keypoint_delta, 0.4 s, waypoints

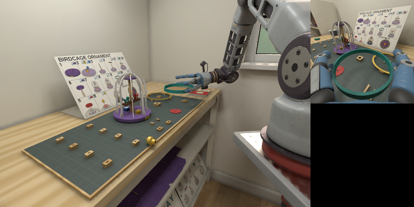R 129 191 853, -98 16 -12, -12 0 99, 126, tips 19 -81 142, 18 80 143, -18 82 142, -18 -82 142. Base. Camera 1105, -1 33 95, 100 2 0

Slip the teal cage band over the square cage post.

R434420458503496495496497494i500500500m500494503r500506503 B500500500
